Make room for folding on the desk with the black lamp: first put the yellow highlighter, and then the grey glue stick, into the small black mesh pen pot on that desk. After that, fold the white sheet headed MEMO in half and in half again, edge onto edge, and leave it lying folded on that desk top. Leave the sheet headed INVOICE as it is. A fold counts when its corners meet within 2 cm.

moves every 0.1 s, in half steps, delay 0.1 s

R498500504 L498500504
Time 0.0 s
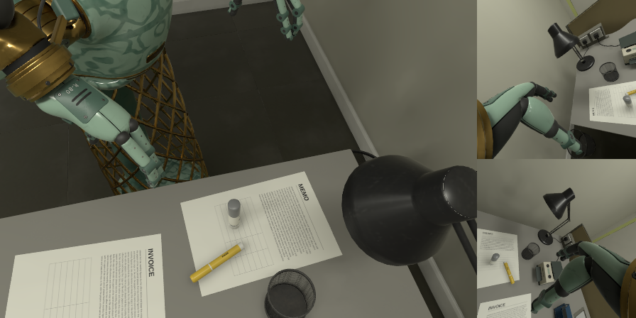C557 R467592312500600500585500447080t513490603i518589604m503590605e402580323 L509588370500600500415500553080t513510603i518411604m503411605e503552438

R498504504 L498504504
R500514503e502514499 L500514503e501516494
R500528503e503528500 L501528504e501532494
R500540503e502540499 L501542504e501542494
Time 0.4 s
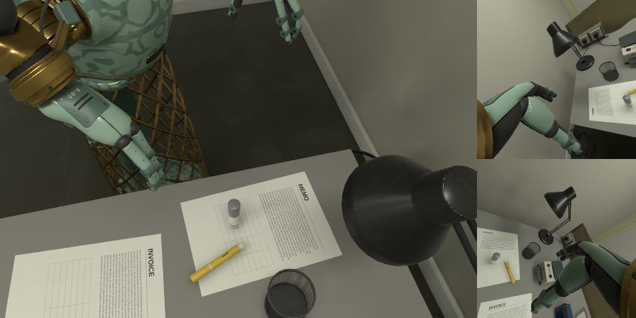C557 R467595312500600500585500447080t513490603i518589604m503590605e402582323 L509591370500600500415500553080t513510603i518411604m503411605e504553438

R501548504e499546498 L500552503e502544496
R500546503e500544500 L498546504e501544494
R498542504e500542500 L498542504e501544494
R498540504e502540499 L498540504e501542494
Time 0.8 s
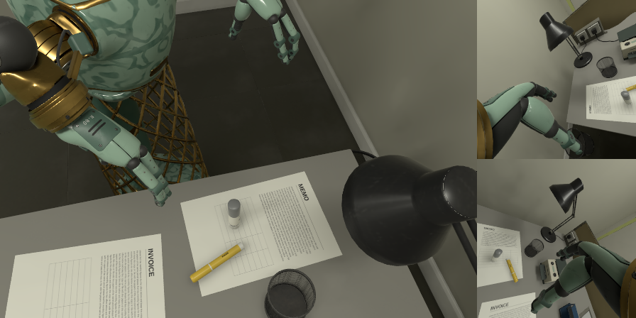C557 R467605312500600500585500447080t513490603i518589604m503590605e401591323 L509601370500600500415500553080t513510603i518411604m503411605e504562438

R498538504e502540499 L498540504e501540494
R500534503e503536500 L500536503e499540496
R500536503e503538500 L501538504e499542496
R500538503e502540499 L501540504e499544496
